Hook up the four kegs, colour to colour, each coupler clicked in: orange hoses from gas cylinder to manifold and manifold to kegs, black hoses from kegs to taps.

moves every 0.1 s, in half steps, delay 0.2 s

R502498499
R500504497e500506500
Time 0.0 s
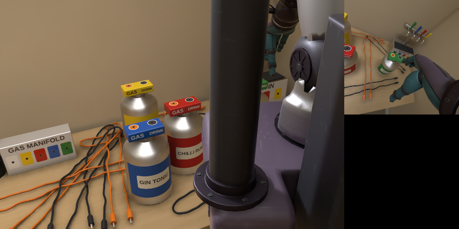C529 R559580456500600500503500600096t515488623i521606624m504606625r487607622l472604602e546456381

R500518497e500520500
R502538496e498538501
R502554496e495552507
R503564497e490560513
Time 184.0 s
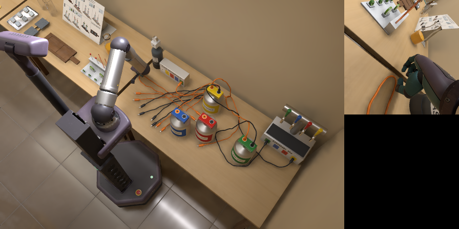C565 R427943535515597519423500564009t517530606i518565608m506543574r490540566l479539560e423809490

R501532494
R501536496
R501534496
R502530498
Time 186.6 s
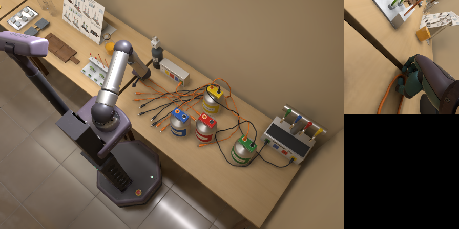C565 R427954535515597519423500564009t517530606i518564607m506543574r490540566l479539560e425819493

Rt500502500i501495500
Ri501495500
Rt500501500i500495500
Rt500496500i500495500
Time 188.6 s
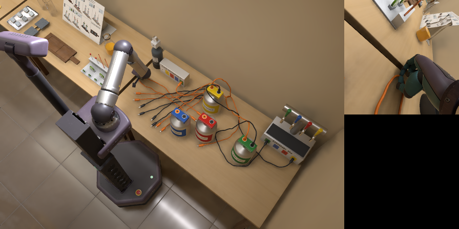C565 R427954535515597519423500563000t518535607i519550608m506543567r490540559l479540554e425819493

R498494500m500500497l500501498
R493490504m500501498r499501498
R484484511502502500500r499501499l500501499
R473478520502504502500m500501499l500501499
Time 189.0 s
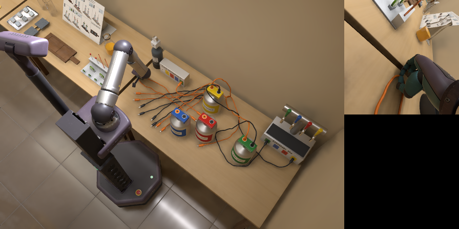C565 R427954535515597518423500564000t518535607i519550608m506544564r491541558l479541552e425818493

R462474532502506502500r500502499
R452472543502506502500t501516491i503486489m500501499
R447468552502506502500t500511494i502489493
R448462556502506502500t500509495i502491494r500501499
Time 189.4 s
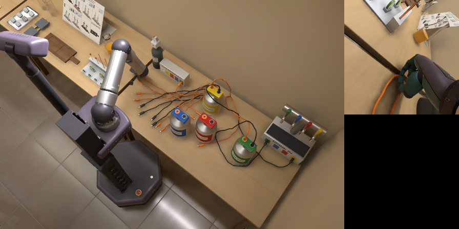C565 R422951539515597519424499565000t518535607i519550608m507545563r490542556l478542551e423816493

R450458557504508501500
R452454557504508501500
R452452555505508503500
R458450552503506504500
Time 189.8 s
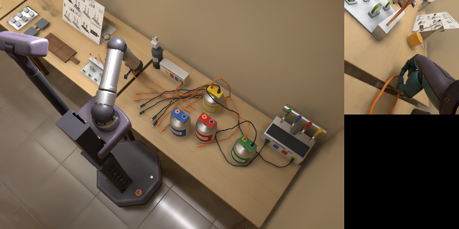C565 R414945548515597520427498568000t518534607i519550608m506545562r490543556l478542551e418813493

R467440548503506504500
R478430541502506502500
R485422536504506501500
R488420531504508501500
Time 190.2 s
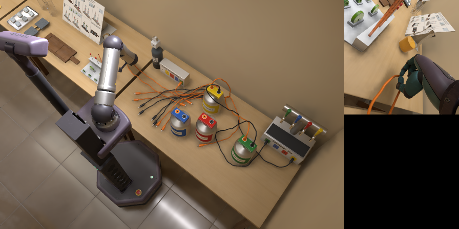C565 R408937557514597521429495570000t518534607i519550608m507545562r490543555l478542551e414809492

R488418531
R490418531503508504500
R490416531503506504500t500510495
R492418530503508504500
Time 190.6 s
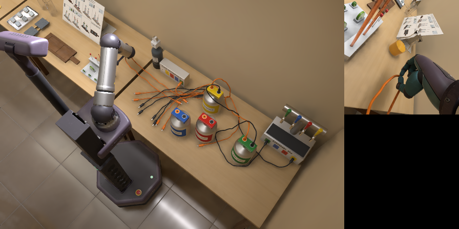C565 R406924563515596522432494573000t518534607i519550608m507545562r490543555l478542551e412801488

R490418531502506502500
R490418531502506502500
R494416530504506501500t500511495i502490493
R497414525504508501500t501513493i503488491
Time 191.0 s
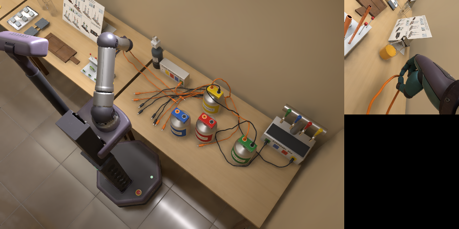C565 R404911568514596523435492575000t518534607i519550608m506545562r490543555l478542551e411794484

R501414522502508502500t501514492i503487490
R504414520502508502500t501516490i503485488
R506414519502506502500t502518489i504484487
R504412522503506504500t502519488i504483486
